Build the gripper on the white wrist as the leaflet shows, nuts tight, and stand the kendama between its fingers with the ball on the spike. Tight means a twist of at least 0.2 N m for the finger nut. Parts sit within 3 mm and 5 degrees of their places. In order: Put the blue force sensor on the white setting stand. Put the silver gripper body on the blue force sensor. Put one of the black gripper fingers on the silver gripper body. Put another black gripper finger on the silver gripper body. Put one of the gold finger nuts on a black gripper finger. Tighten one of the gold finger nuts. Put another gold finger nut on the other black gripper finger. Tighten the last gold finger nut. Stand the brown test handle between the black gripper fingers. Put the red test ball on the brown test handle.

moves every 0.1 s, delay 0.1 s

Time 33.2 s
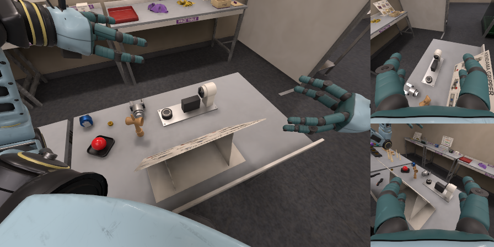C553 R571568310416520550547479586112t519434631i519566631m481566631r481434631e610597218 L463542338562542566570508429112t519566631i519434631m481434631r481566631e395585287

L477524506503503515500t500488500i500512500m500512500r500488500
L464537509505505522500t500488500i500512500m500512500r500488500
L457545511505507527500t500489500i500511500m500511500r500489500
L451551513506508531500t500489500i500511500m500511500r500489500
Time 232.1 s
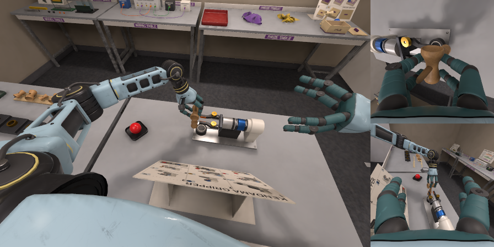C553 R571568310416520550547479586112t519434631i519566631m481566631r481434631e610597217 L511628355542591492410542514028t518522630i519478631m481478631r481522631e425576316

hold
hold
L505501498
L510502497
L515502496
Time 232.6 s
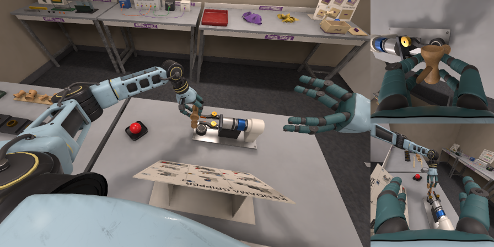C553 R571568310416520550547479586112t519434631i519566631m481566631r481434631e610597217 L512628355541591492410542514028t518522630i519478631m481478631r481522631e426576316

L516502496
L516501496
L514500496t501483494i499529487m499530486r499470486
L514499496
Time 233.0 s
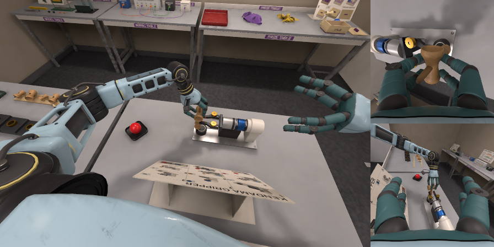C553 R571568310416520550547479586112t519434631i519566631m481566631r481434631e610597217 L517629354541591492410542514028t518522630i519478631m481478631r481522631e430577317

L512499496
L509499496
hold
hold
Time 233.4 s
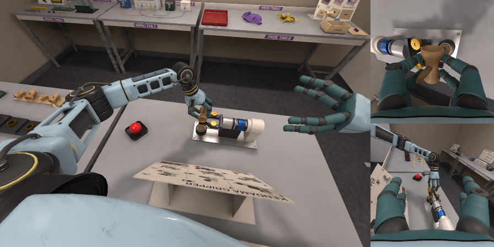C553 R571568310416520550547479586112t519434631i519566631m481566631r481434631e610597217 L521629353541591492410542514028t519522630i519478631m481478631r481522631e433577317

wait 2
L499500500
L499501500
L500502500
L500502500
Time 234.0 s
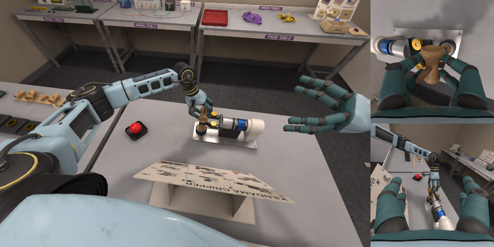C553 R571568310416520550547479586112t519434631i519566631m481566631r481434631e610597217 L521629353541591492410542514028t519522630i519478631m481478631r481522631e433577317

L499502499
L499501499
hold
hold
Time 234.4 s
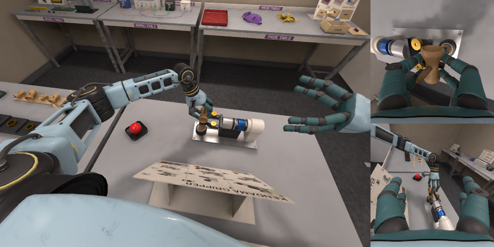C553 R571568310416520550547479586112t519434631i519566631m481566631r481434631e610597217 L521630353541591492410542514028t519522630i519478631m481478631r481522631e433578317

Lt500492498i499516495m499516495r499484495
Lt500501500i500501500m500501500r500501500
Lt500502500i500498500m500498500r500502500
Lt500504500i500496500m500496500r500504500
Lt500508500i500492500m500492500r500509500
Lt500508501i500491500m500491500r500509500
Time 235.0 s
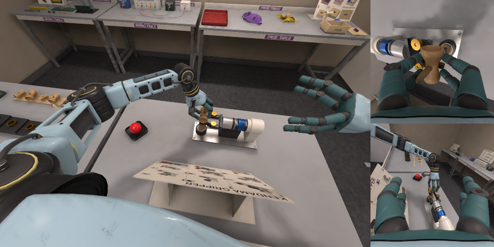C553 R571568310416520550547479586112t519434631i519566631m481566631r481434631e610597217 L521630353541591492410542514038t519527630i519473631m481473631r481526631e433578317

Lt500505501i500494500m500495500r500506500
hold
hold
hold
R508506499496508498500 L494489500
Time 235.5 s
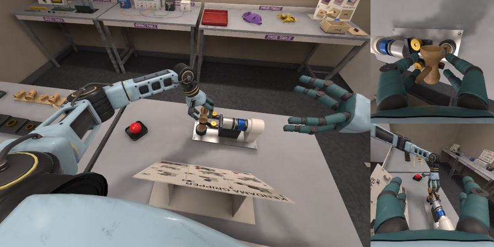C553 R571568310416520550547479586112t519434631i519566631m481566631r481434631e610597217 L521630353541591492410542514048t519532631i519468631m481468631r481532631e433578317

R517513499491516496500 L490477501
R527520497487524494500 L487464501
R533524496484529494500 L488455500
R540528495482534494500 L492449500
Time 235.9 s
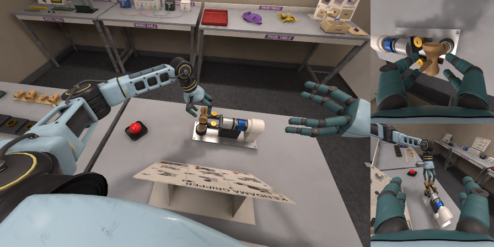C553 R578573310430531564563486576112t519434631i519566631m481566631r481434631e612594208 L518621354542591493410542514048t519532631i519468631m481468631r481532631e430574318

R546531494481537494500 L493449500501501501500t500504500i500496500m500496500r500504500
R552533491480540495500 L486466499508510502500
R555534488481541496500 L474488499517522504500m500496500r500504500
R556533486482540498500 L461508498525534507500
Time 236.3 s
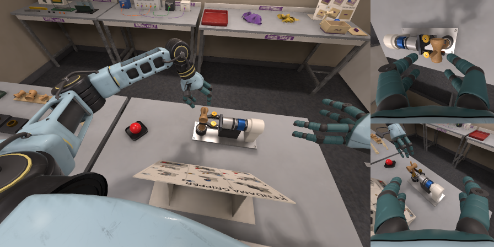C553 R595584308462549578589496545112t519434631i519566631m481566631r481434631e613588195 L514609354540592496411539524055t519536631i519465631m481465631r481535631e426569318

R554530485484538499500 L451518498530542510500t500501500
R550527485487534500500 L445523497532549513500
R543524486490530500500 L441525497533554516500
R530516490493521500500 L438526496532557520500
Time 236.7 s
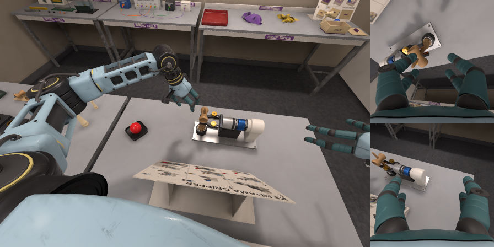C553 R612594304493561579600500509112t519434631i519566631m481566631r481434631e612587189 L498616354530595511434512574056t519536631i519464631m481464631r481536631e414568313

R516509493 L437526496530559522500
L435526495527561525500
L434525494525562527500
L433525493522563528500
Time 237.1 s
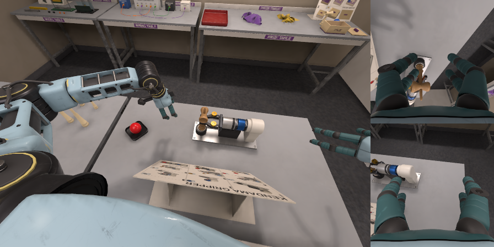C553 R617596303501564577600500499112t519434631i519566631m481566631r481434631e612587188 L477624353518595527496474596056t519537631i519464631m481464631r481536631e400565303

L433524492519563530500
L433525492516564531500
L433525492514564532500
L435526492511562532500
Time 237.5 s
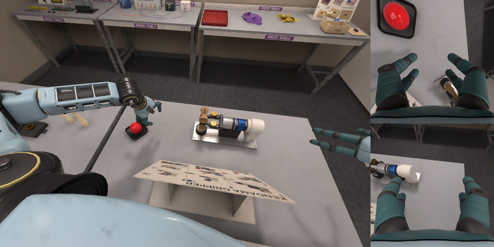C553 R617596303501564577600500499112t519434631i519566631m481566631r481434631e612587189 L456632352509593536567467567056t519537631i519464631m481464631r481536631e389560291

L438526492509559531500
L444525493507554529500
L452522494506546525500
L468516495503532518500
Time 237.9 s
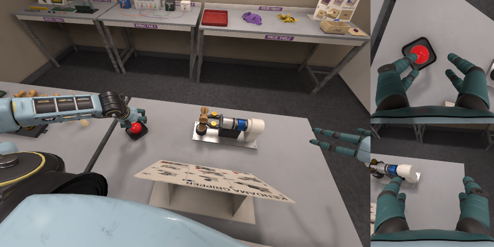C553 R617596303501564577600500499112t519434631i519566631m481566631r481434631e612587189 L437640350503591541599491511056t519537631i519464631m481464631r481536631e384556283

L483508497
hold
hold
hold
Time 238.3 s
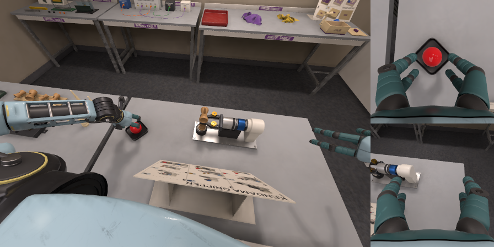C553 R617596303501564577600500499112t519434631i519566631m481566631r481434631e612587189 L433642349502591542600500496056t519537631i519464631m481464631r481536631e383555281

R500499499
L500507499
L500520501501500500500
L500531503
L500534506
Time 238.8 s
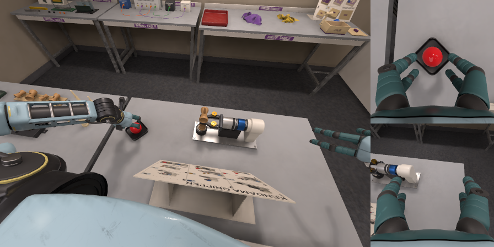C553 R617596303501564577600500499112t519434631i519566631m481566631r481434631e612587189 L433646350501591542600500496056t519537631i519464631m481464631r481536631e384557283

L500532508
L501529509
L501522508
L501513505
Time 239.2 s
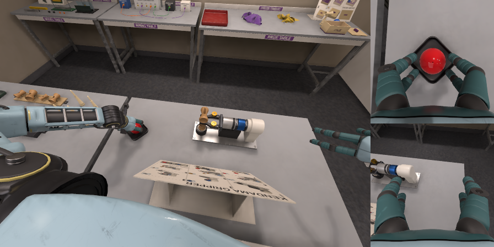C553 R617596303501564577600500499112t519434631i519566631m481566631r481434631e612587189 L433656352502591542600500496056t519537631i519464631m481464631r481536631e387562288

L500505502
hold
hold
hold
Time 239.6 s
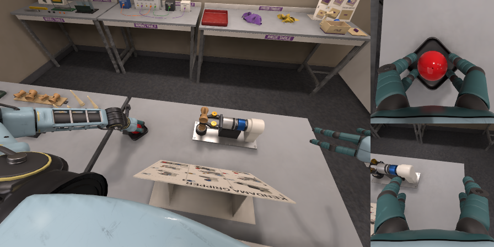C553 R617596303501564577600500499112t519434631i519566631m481566631r481434631e612587189 L433659354502591542600500496056t519537631i519464631m481464631r481536631e388563288

Lt500495500i500505500m500505500r500495500
hold
Lt500495500i500505500m500505500r500495500
Lt500495500i500505500m500505500r500495500
Lt500495500i500505500m500501500r500499500
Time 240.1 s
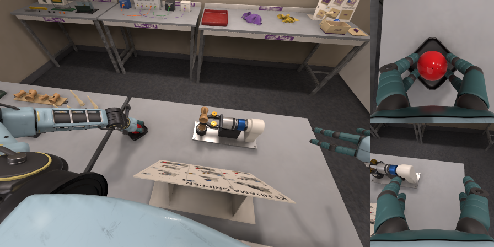C553 R617596303501564577600500499112t519434631i519566631m481566631r481434631e612587189 L433659354502591542600500496046t519531631i519469631m481468631r481532631e388563288

Lt500497499m500505499r500496499
Lt500492498i500513497m500514497r500486497
Lt500487496i500522494m500523494r500478494
Lt500485496i500524493m500525493r500476493
hold
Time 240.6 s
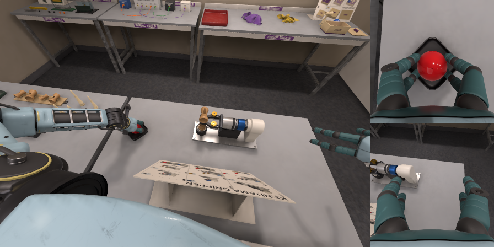C553 R617596303501564577600500499112t519434631i519566631m481566631r481434631e612587189 L433659354502591542600500496042t519529630i519471631m481469631r481530631e388563288

hold
L500494499
L500486499
L500473499
L499464499
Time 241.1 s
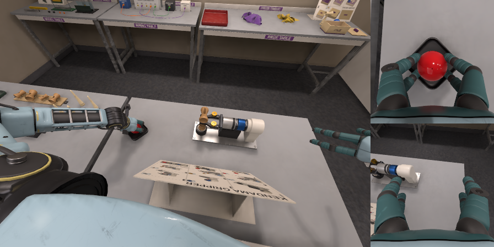C553 R617596303501564577600500499112t519434631i519566631m481566631r481434631e612587189 L433657353502591542600500496041t519528630i519471631m481470631r481530631e387561287

L499469499
L500481499
hold
hold
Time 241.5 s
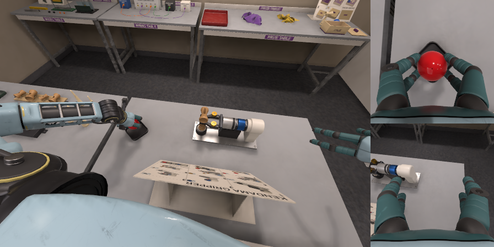C553 R617596303501564577600500499112t519434631i519566631m481566631r481434631e612587189 L433648354502591542600500496041t519528630i519471631m481470631r481530631e385558285

hold
L499499499
L507494499501502500500
L522486500502507500500
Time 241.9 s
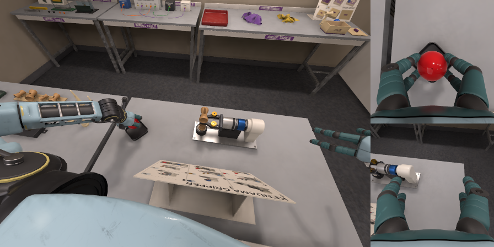C553 R617596303501564577600500499112t519434631i519566631m481566631r481434631e612587189 L433648354502591542600500496041t519528630i519471631m481470631r481530631e385558285

L540477501503512501500
L555472502504517501500
L565468501505520501500
L572466501505522501500
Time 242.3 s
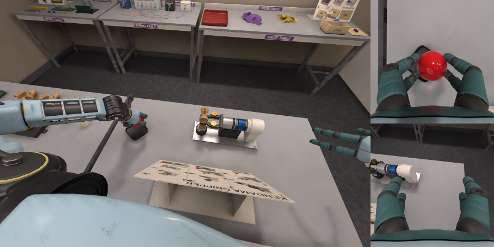C553 R617596303501564577600500499112t519434631i519566631m481566631r481434631e612587189 L446641354506589545599501483041t519528630i519471631m481470631r481530631e387560289

L575464500504523501500
L576462500503524501500
L576460500502524501500
L575458499501524501500e536509537
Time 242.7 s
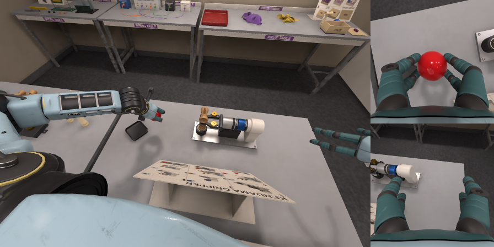C553 R617596303501564577600500499112t519434631i519566631m481566631r481434631e612587189 L470630355517588545591504459041t519528630i519471631m481470631r481530631e395566298

L575457498500524501500
L575457497499525501500
L574460497498526500500
L572463496496526500500
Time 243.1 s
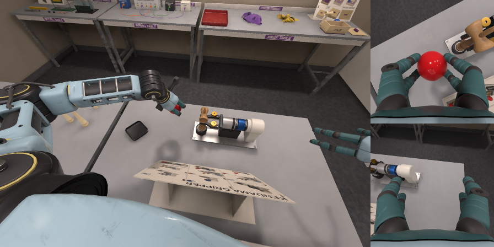C553 R617596303501564577600500499112t519434631i519566631m481566631r481434631e612587189 L494616355527588539577505436041t519528630i519471631m481470631r481530631e409567310

L568471495495524500500
L563480494495522501500
L549488495496518500500
L530494496
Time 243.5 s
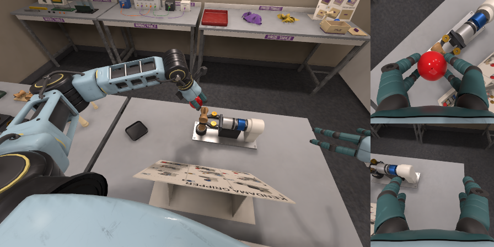C553 R617596303501564577600500499112t519434631i519566631m481566631r481434631e612587188 L516608353534590526557502418041t519528630i519471631m481470631r481530631e426567318

L513497498
hold
hold
hold
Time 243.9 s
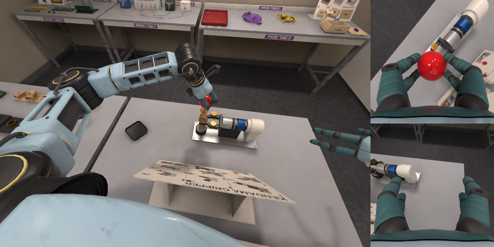C553 R617596303501564577600500499112t519434631i519566631m481566631r481434631e612587188 L522607352536591522551500414041t519528630i519471631m481470631r481530631e428567319

hold
hold
L498500500
hold
Lt499487497i501523493m501524493r501477494
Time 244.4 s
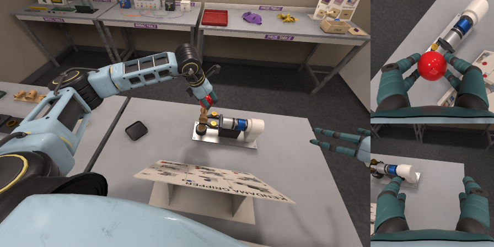C553 R617596303501564577600500499112t519434631i519566631m481566631r481434631e612587188 L522607353536590522551500414041t519528630i519471631m481470631r481530631e428567319

hold
Li501523493m501524493r501477494
Li501523493m501524493r501477494
Li501523493m501524493r501477494
L499500499500500501500i501523493m501524493r501477494
L499503499500500502500i501523493m501524493r501477494
L499507499501501503500i501523493m501524493r501477494
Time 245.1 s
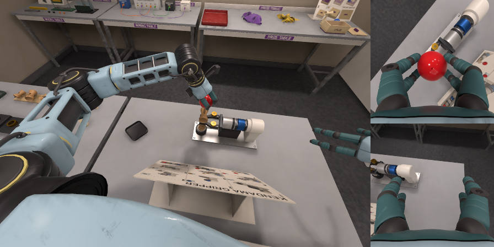C553 R617596303501564577600500499112t519434631i519566631m481566631r481434631e612587188 L521607353536591522551501414041t519528630i519471631m481470631r481530631e429567319

L499512499i501523493m501524493r501477494
L498516499i501523493m501524493r501477494
L498518499i501523493m501524493r501477494
L498518499i501523493m501524493r501477494
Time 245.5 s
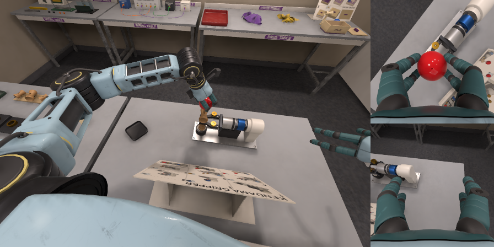C553 R617596303501564577600500499112t519434631i519566631m481566631r481434631e612587188 L521611353534591523551502414041t519528630i519471631m481470631r481530631e429569319

L499516499i501523493m501524493r501477494
L499514499i501523493m501524493r502477494
L499509499i502523493m502524493r502477494
Li502523493m502524493r502477494
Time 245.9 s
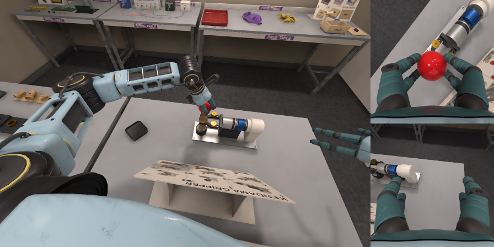C553 R617596303501564577600500499112t519434631i519566631m481566631r481434631e612587188 L521617353534591523551503414041t519528630i519471631m481470631r481530631e429570319

Li502523493m502524493r502477494
Li502523493m502524493r502477494
Li502523493m502524493r502477494
Li502523493m502524493r502477494
L498500499i502523493m502524493r502477494
L498502499500499499500i502523493m502524493r502477494
L498503499i502523493m502524493r502477494
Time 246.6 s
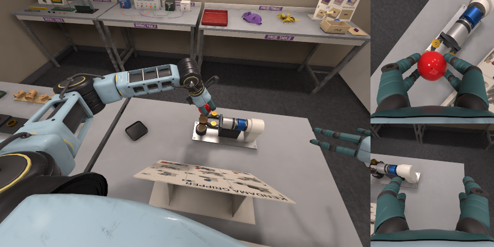C553 R617596303501564577600500499112t519434631i519566631m481566631r481434631e612587188 L521618353534591523551503414041t519528630i519471631m481470631r481530631e429571319

L498504499i502523493m502524493r502477494
Li502523493m502524493r502477494
Li502523493m502524493r502477494
Li502523493m502524493r502477494
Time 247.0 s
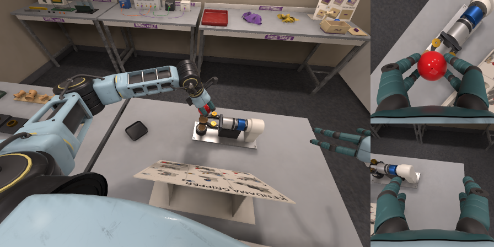C553 R617596303501564577600500499112t519434631i519566631m481566631r481434631e612587188 L521619353535591523551502414041t519528630i519471631m481470631r481530631e428571318

Li502523493m502524493r502477494
Li502523493m502524493r502477494
Li502523493m502524493r502477494
L499500499t499491498i501518495m501519495r501482496
Lt500497500i500506499m500506499r500494499
Lt500501500i500499500m500499500r500501500
Lt500503500i500497500m500497500r500503500
Lt500505500i500495500m500495500r500505500
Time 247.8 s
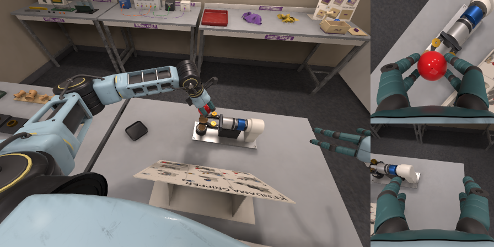C553 R617596303501564577600500499112t519434631i519566631m481566631r481434631e612587189 L521619353535591523551502414046t519531631i519469631m481468631r481532631e428571318

Lt500506500i500494500m500495500r500506500
Lr500504500
Lt499502500m500498500r500501500
Li500499500
hold
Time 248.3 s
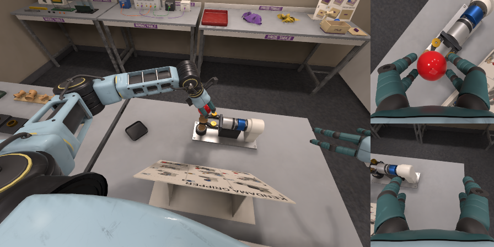C553 R617596303501564577600500499112t519434631i519566631m481566631r481434631e612587188 L521619353535591523551502414057t518536631i519463631m481463631r481537631e428571318

hold
L495489497
L491478494
L489464493
L489457493
L490449494
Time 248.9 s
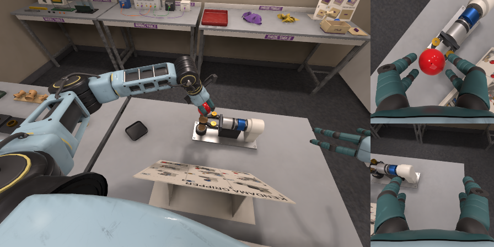C553 R617596303501564577600500499112t519434631i519566631m481566631r481434631e612587188 L519612351535591523552502414057t518536631i519463631m481463631r481537631e425568318

L490444493
L488440492
L487442491
L489457493
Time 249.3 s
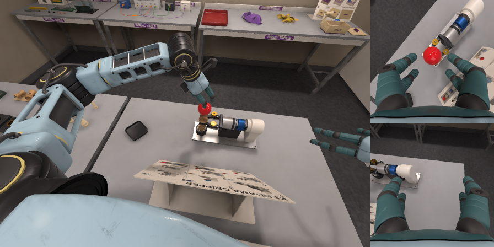C553 R617596303501564577600500499112t519434631i519566631m481566631r481434631e612587188 L516594349535591523552502414057t518536631i519463631m481463631r481537631e423561319

L493475495
L497490498
hold
L499499500499500500500
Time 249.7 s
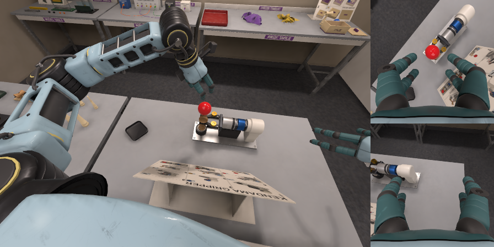C553 R617596303501564577600500499112t519434631i519566631m481566631r481434631e612587189 L514586348535591523551502414057t518536631i519463631m481463631r481537631e423559319

hold
hold
hold
hold
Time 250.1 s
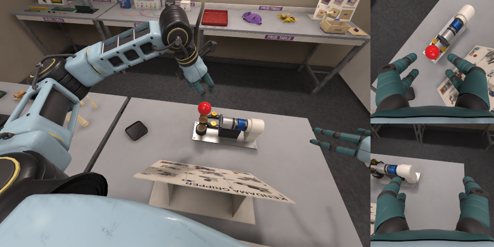C553 R617596303501564577600500499112t519434631i519566631m481566631r481434631e612587188 L514586348535591522551501414057t518536631i519463631m481463631r481537631e423559319

hold
hold
hold
hold
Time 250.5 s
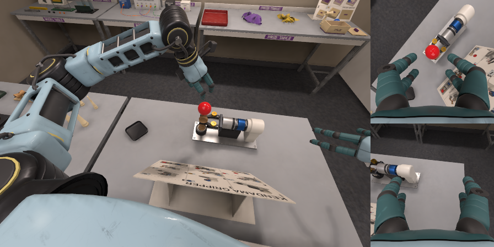C553 R617596303501564577600500499112t519434631i519566631m481566631r481434631e612587188 L514586348535591522551501414057t518536631i519463631m481463631r481537631e423559319

hold
hold
hold
hold
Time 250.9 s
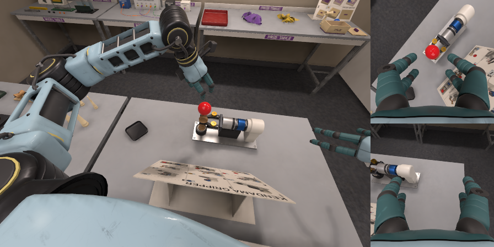C553 R617596303501564577600500499112t519434631i519566631m481566631r481434631e612587188 L514586348535591522551501414057t518536631i519463631m481463631r481537631e423559319

done
